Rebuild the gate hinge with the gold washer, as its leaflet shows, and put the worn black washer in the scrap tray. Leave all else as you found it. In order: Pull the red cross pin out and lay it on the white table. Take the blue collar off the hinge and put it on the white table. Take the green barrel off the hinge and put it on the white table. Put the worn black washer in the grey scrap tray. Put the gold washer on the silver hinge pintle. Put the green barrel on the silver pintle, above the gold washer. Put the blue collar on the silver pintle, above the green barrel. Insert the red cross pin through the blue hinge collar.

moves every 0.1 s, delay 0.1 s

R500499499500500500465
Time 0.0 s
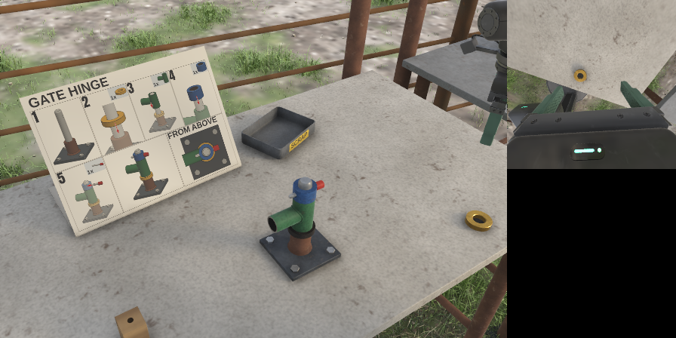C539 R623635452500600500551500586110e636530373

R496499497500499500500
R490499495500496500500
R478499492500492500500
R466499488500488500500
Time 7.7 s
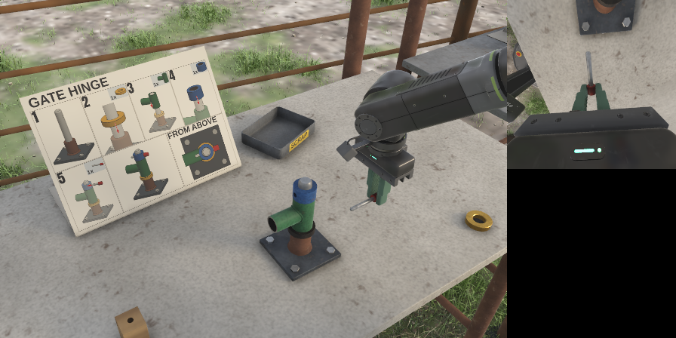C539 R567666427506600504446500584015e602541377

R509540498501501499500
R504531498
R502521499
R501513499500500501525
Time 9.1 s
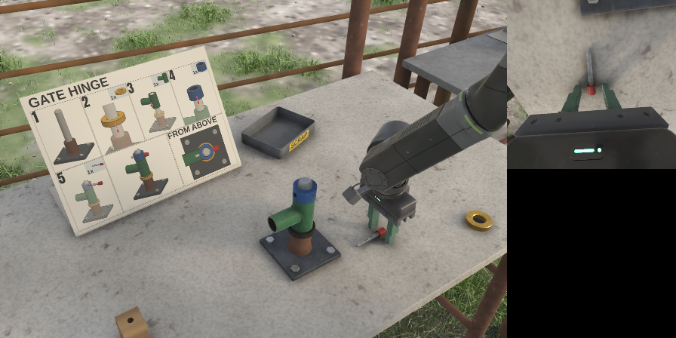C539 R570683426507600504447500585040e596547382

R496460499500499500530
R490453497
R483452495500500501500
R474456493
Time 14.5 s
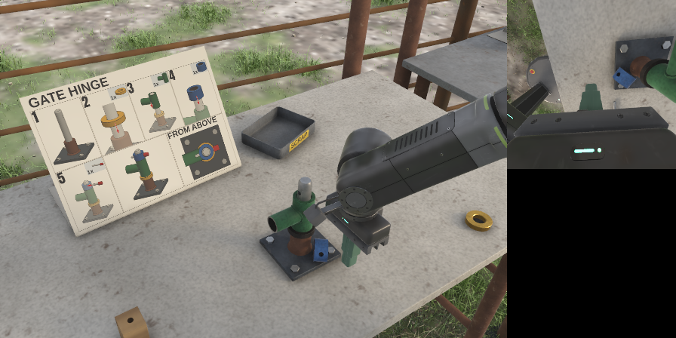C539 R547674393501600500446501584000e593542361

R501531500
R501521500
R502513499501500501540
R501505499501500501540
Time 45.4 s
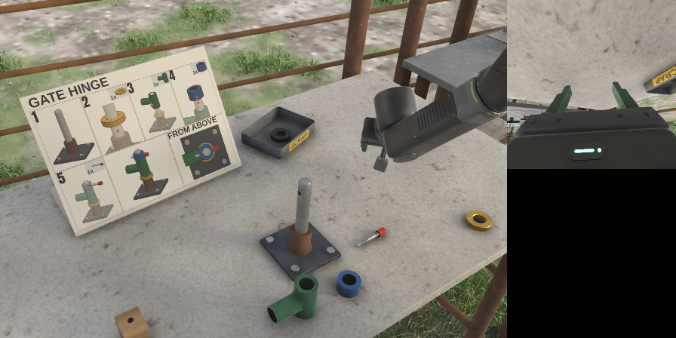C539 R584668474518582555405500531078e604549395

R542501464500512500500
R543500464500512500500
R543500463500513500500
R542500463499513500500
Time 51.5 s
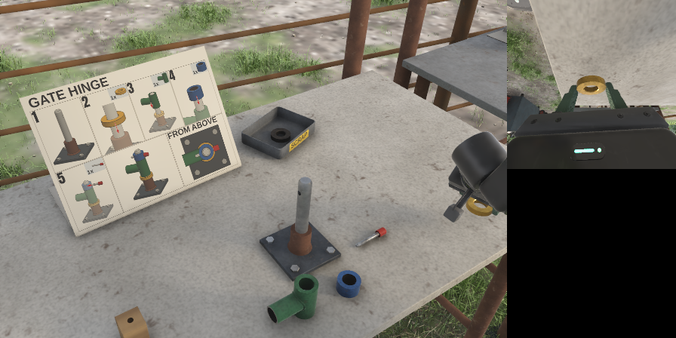C539 R620671436539582542427500568054e614539383

R456476490
R453475489
R453475489
R453476489
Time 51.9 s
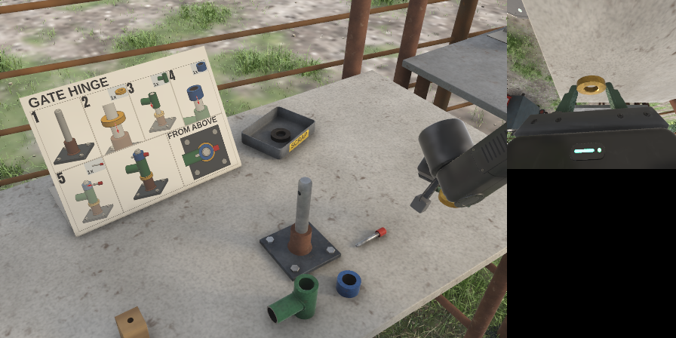C539 R600660432539582542427500568054e610536371

R453475490
R453475490500499500500
R453475490
R453475490
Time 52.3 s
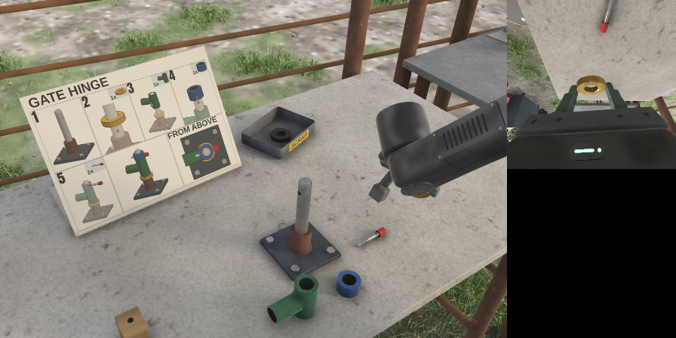C539 R579650427539582543426500567054e606536364

R452476490
R452478490
R452480490
R451481490
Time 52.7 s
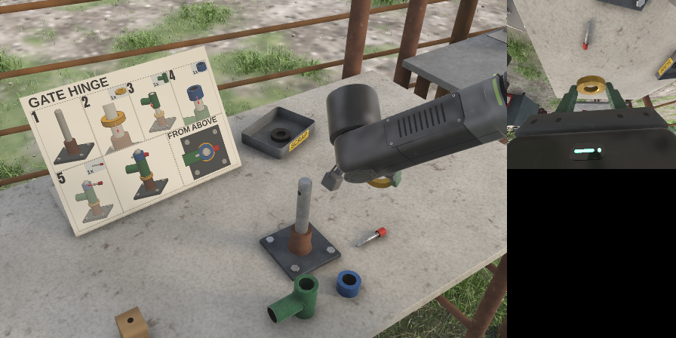C539 R558640423539582542426500567054e599539361

R450483489
R451486489
R456490491
R462493492
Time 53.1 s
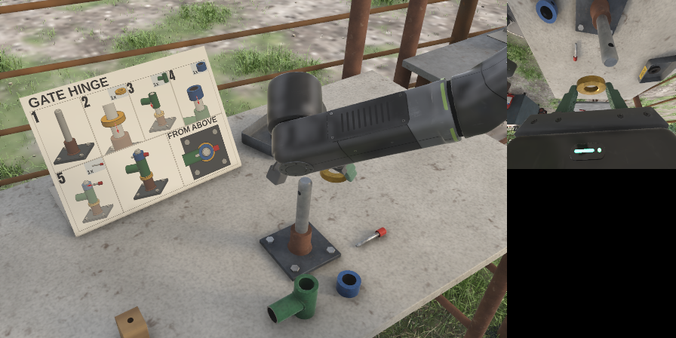C539 R536634418539582542426500568054e588545359

R474496494
R485498496
R494499499
hold
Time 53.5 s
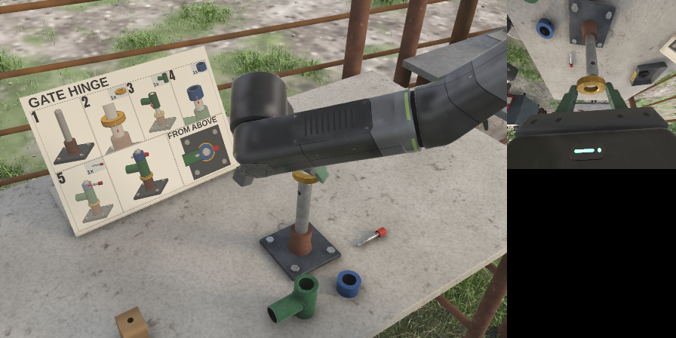C539 R528634416539582543426500567054e582549358

hold
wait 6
R502498501
hold
hold
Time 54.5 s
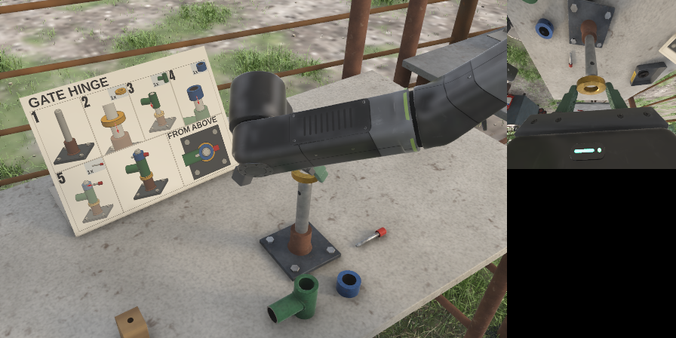C539 R528633416539582543426500567054e582549359

hold
R502505501
R502511503
R502513503
R501514501
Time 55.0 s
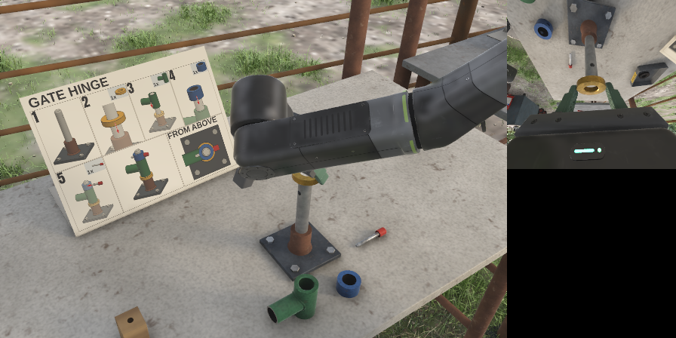C539 R528637417539582543426500568054e581550359

R501517500
R502522500
R502528501
R502533501
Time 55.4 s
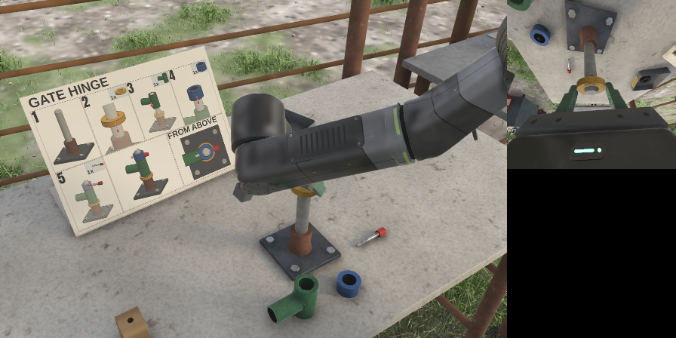C539 R528646417539582543426500567054e578553360

R502535501
R502535501
R502532500
R502528500
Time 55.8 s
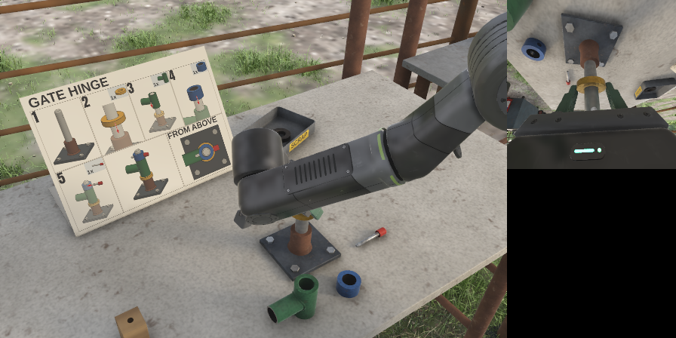C539 R528661417539582543426500567054e572559362

R502520501
R502512501
R502505501
hold
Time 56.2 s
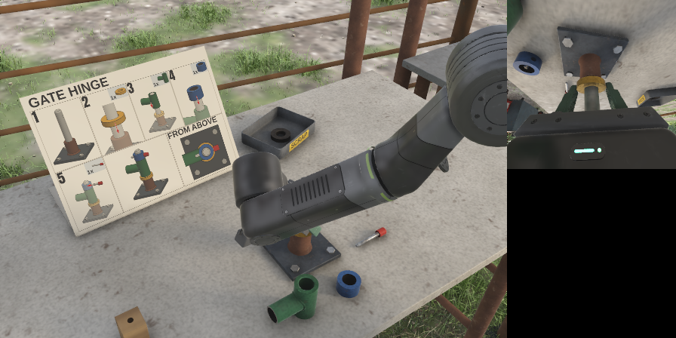C539 R528669417539582543426500567054e569562362

hold
R502501501500500500524
hold
hold
R502500500
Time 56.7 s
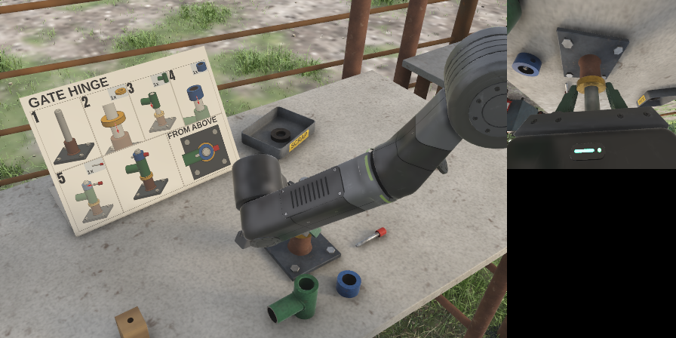C539 R528669417539582543426500567054e569563363

hold
hold
R501499500
hold
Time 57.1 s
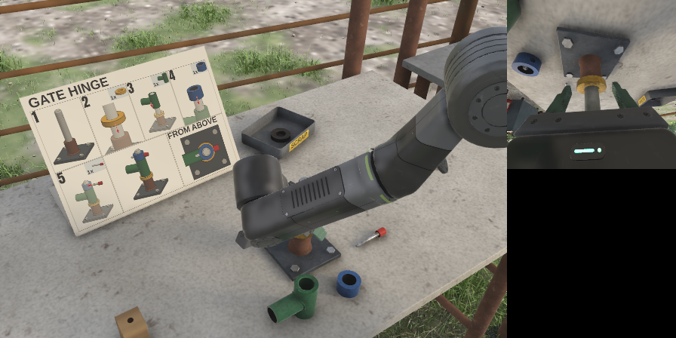C539 R528669417539582543426500567078e569562363

hold
R498493497
R495486493
R490476488
R486468483499501501492
R488470477496502504500
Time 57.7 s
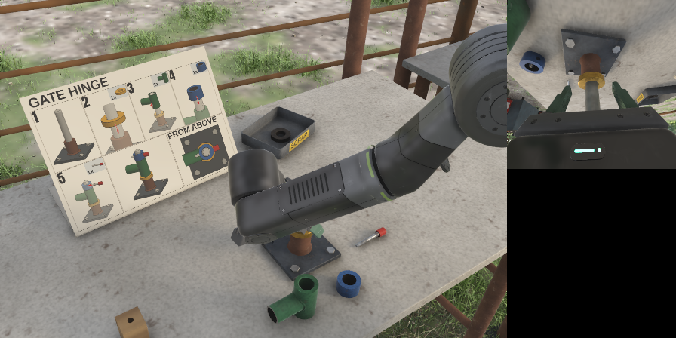C539 R525662414539582543426500568078e571559359

R494478472493504507500
R501491467489507511500
R506501463486509515500
R508506461484510518500
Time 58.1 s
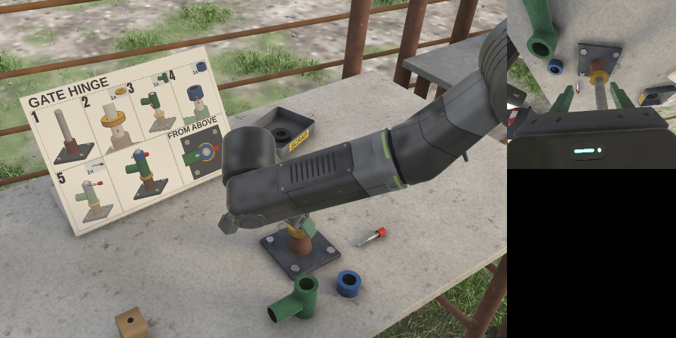C539 R523655400530591529432500573070e579551355

R508508460485510519500
R507508464487509517500
R505508471489508514500
R503506480492506510500
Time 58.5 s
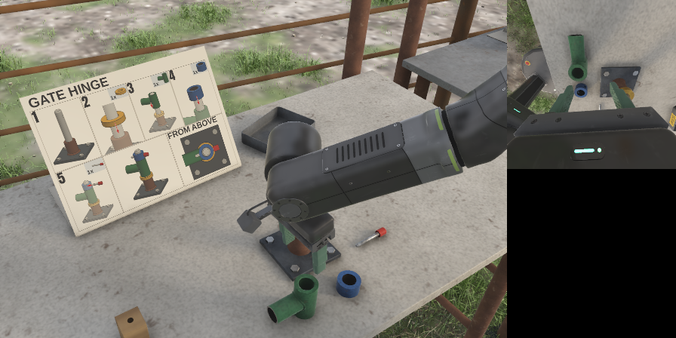C539 R526659384508599506443499582070e589543353

R503503488495503507500
R502501494
hold
hold
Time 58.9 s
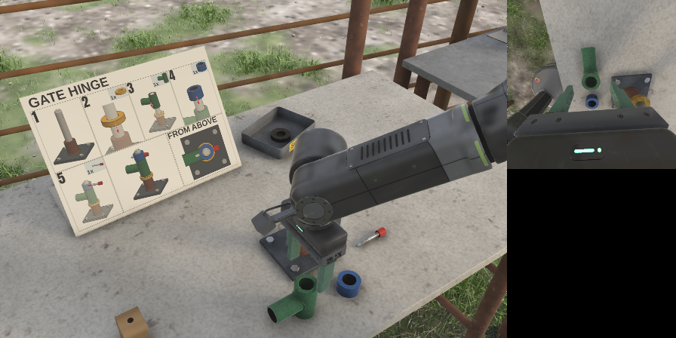C539 R526660380500600500446500584070e591542352

hold
R502499500
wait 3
R501504500
R501510499
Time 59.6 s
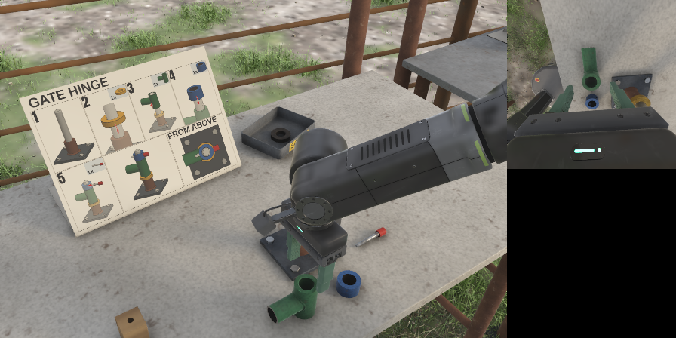C539 R526660380500600500446500584070e591542353

R501518499499499500500
R502524499
R502525500500499500500
R501521500
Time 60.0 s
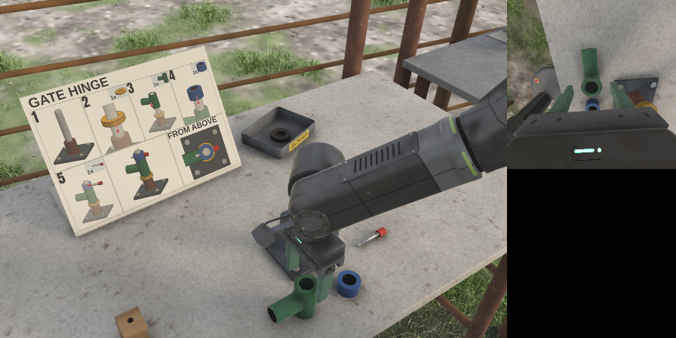C539 R526669379500600499445501584070e586546354

R501515500
R501509500
R501504500
hold
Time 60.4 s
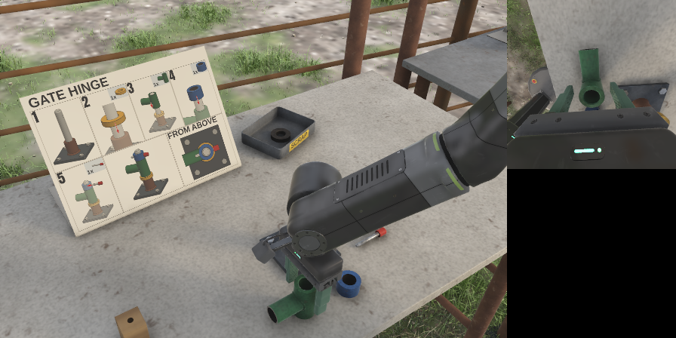C539 R526675379500600499445501583070e583548354

hold
R501499500500500500460
R501499500500500500460
R501499500500500500460
R501499500500500501460
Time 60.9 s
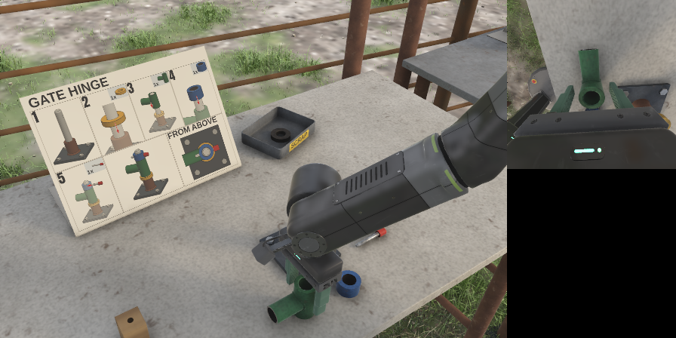C539 R526676379500600499445501583045e583548354

R502499500500500501490
R501499500500500500490
R501499500500500500490
R501499500500500500500
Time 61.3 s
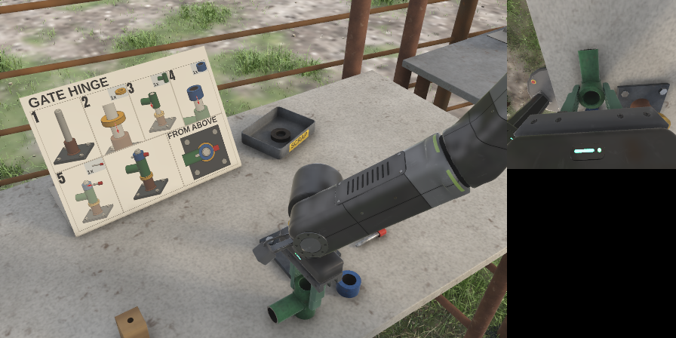C539 R526675379500600500445500583042e583548354

hold
hold
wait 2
R501493500
R501484500
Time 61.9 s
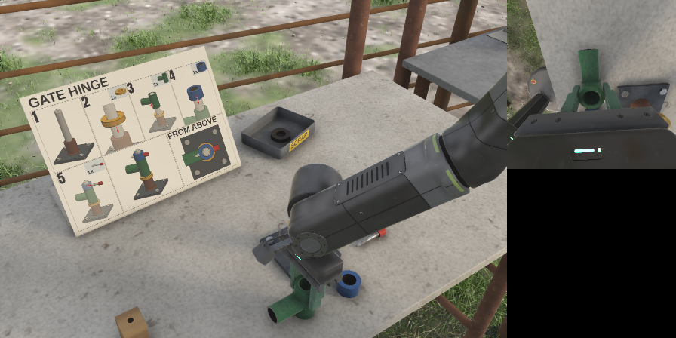C539 R526675379500600500445500584042e583547354

R501469501
R501456502
R501448506
R501447510
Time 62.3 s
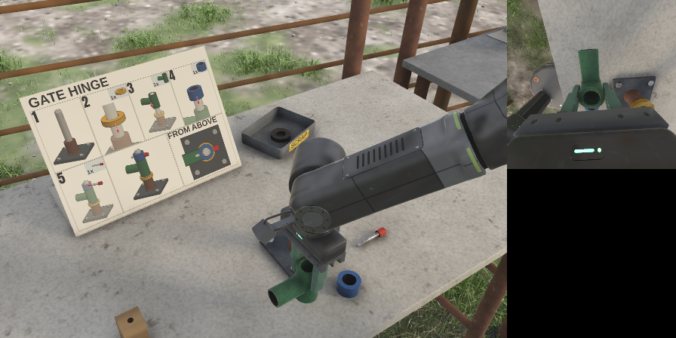C539 R526658381500600500445500583042e593541353

R501448517
R501451523
R502455530500501500500
R502459535
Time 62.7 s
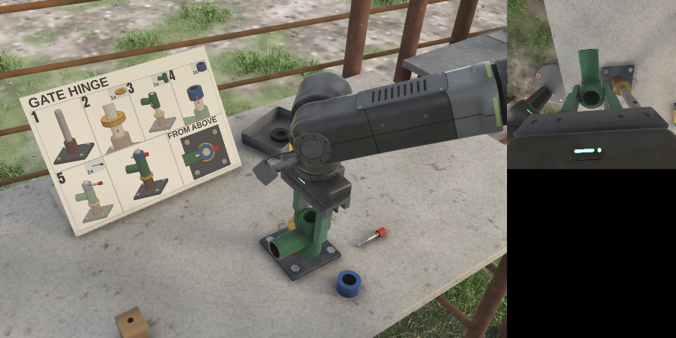C539 R527638390500600500445500584042e601537355

R502465540
R502472543
R502481542
R502488536500501501500
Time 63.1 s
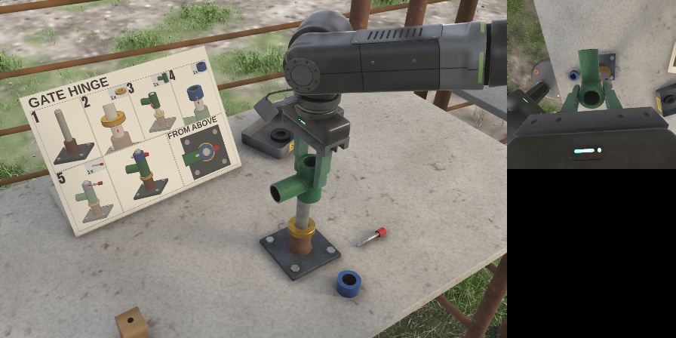C539 R527626408500600499446501584042e601538362

R502493525
R501496515
R501497507
hold
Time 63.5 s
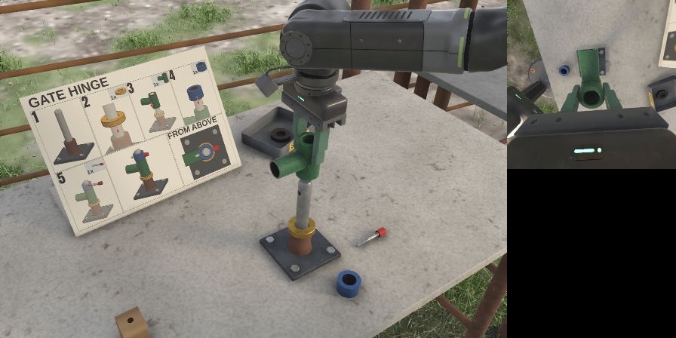C539 R527625416500600499446500584042e600539365

hold
hold
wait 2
R500498498
hold
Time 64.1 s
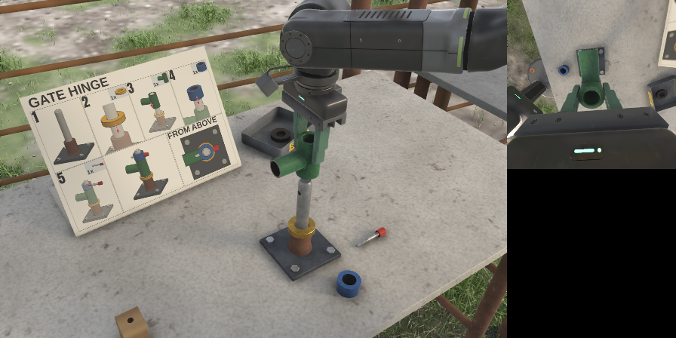C539 R527625416500600500446500584042e600539365

hold
R501497500
hold
R501498500
R501503499
R501508499500499499500
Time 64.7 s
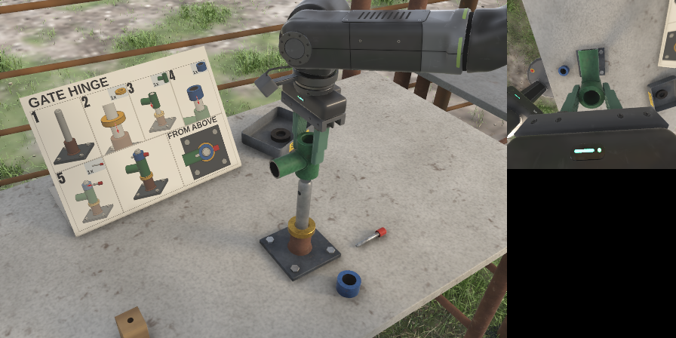C539 R527626416500600500446500584042e599539365

R501510499
R501511500501500500500
R501514500
R501518500
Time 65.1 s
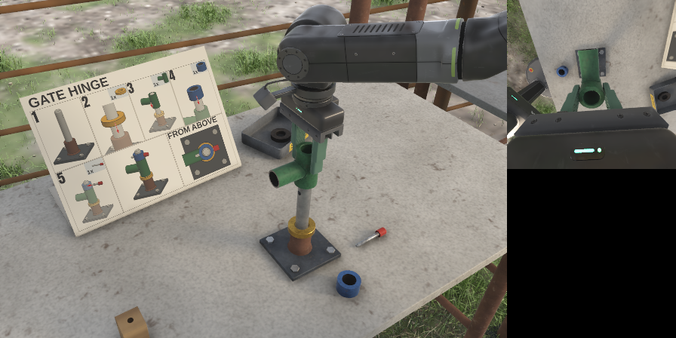C539 R527632416500600500446500584042e597540366

R501524500
R501528500
R501531500
R502530500
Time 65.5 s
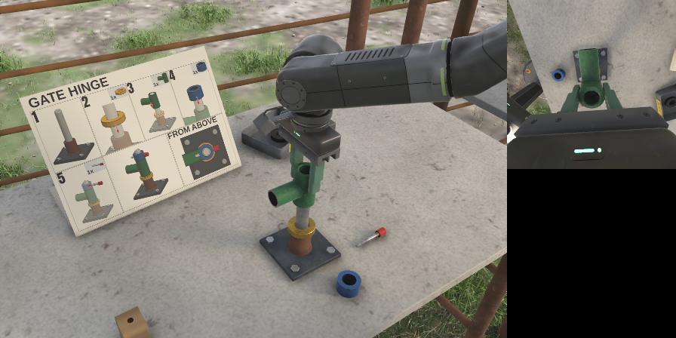C539 R527645416501600500446500584042e593543368

R502527500
R502522500
R501515500
R501509500
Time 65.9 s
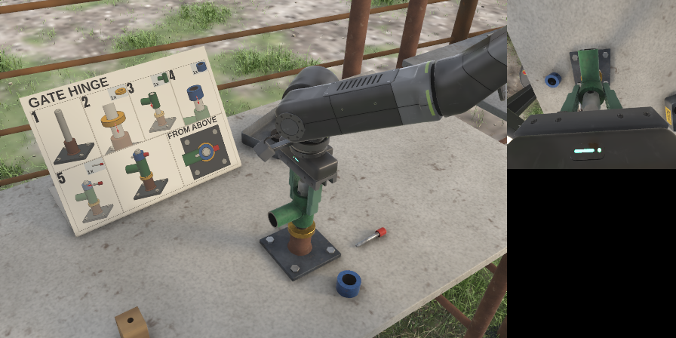C539 R527656416500600500446500584042e589547370

hold
R501499500
hold
hold
R501500501500500500528
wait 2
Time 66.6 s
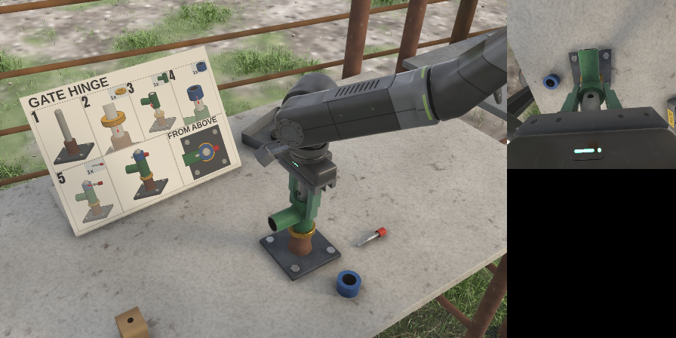C539 R527657416500600500446500584042e588547370

hold
hold
hold
hold
hold
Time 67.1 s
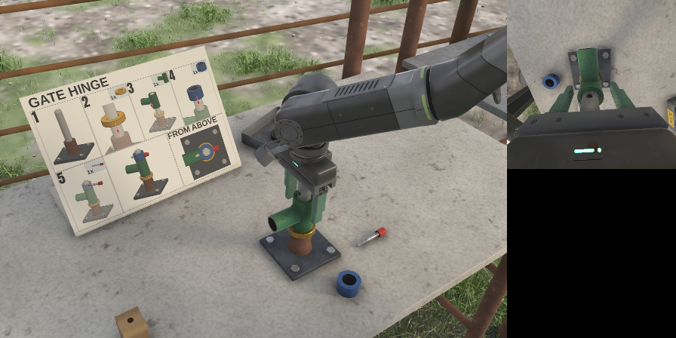C539 R527657416500600500446500584070e588547370

R501493499
R501485499
R501472499
R501461500
R502455500
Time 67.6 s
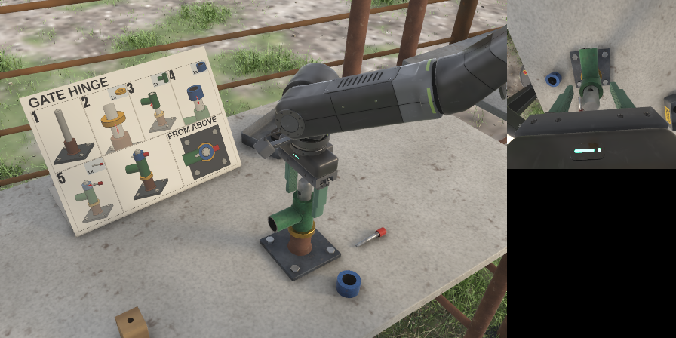C539 R527649416500600500446500584070e593544368

R504455498500501500500
R509465495500504500500
R515478491500507500500
R523496487499511500500
